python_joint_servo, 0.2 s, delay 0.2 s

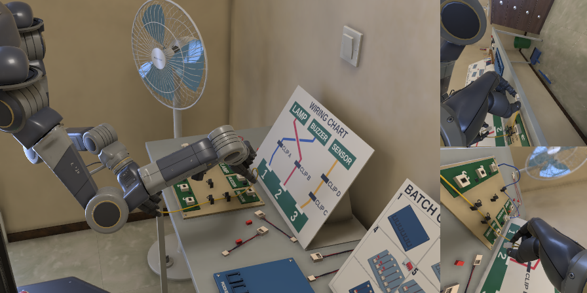R joints 33 44 -33 73 61 -77 -99, 625 -200 103, 58 0 -81, 0 100 0, 3, tips 14 34 125, 16 59 126, 6 44 65, -10 42 58, -21 41 52. L joints -75 15 19 95 -9 -58 -49, 367 -193 42, 62 -1 -78, 1 100 0, 3, tips 16 -33 124, 16 -59 126, 6 -45 65, -10 -42 58, -22 -41 52. Torso joints 531. Base. Camera 210 -1248 814, 26 84 -48, 96 -30 1
right.servo_j([0.568, 0.761, -0.571, 1.270, 1.064, -1.339, -1.729])
right.gripper.move(0.003)
right.move_thumb(0.014, 0.034, 0.125)
right.move_index(0.016, 0.059, 0.126)
right.move_middle(0.006, 0.044, 0.065)
right.move_ring(-0.010, 0.042, 0.058)
right.move_little(-0.021, 0.041, 0.052)
left.servo_j([-1.317, 0.270, 0.338, 1.650, -0.157, -1.006, -0.847])
left.gripper.move(0.003)
left.move_thumb(0.016, -0.033, 0.124)
left.move_index(0.016, -0.059, 0.126)
left.move_middle(0.006, -0.045, 0.065)
left.move_ring(-0.010, -0.042, 0.058)
left.move_little(-0.022, -0.041, 0.052)
torso.move(0.531)
base.move(0.000, 0.000, 0.000)

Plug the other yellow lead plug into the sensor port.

right.servo_j([0.568, 0.761, -0.571, 1.269, 1.064, -1.339, -1.729])
right.gripper.move(0.000)
right.move_thumb(0.016, 0.043, 0.123)
right.move_index(0.017, 0.051, 0.123)
right.move_little(-0.021, 0.041, 0.051)
left.servo_j([-1.236, 0.345, 0.373, 1.568, -0.016, -1.075, -0.938])
left.gripper.move(0.000)
left.move_thumb(0.017, -0.037, 0.123)
left.move_index(0.016, -0.054, 0.124)
left.move_middle(0.006, -0.044, 0.067)
left.move_little(-0.021, -0.040, 0.054)
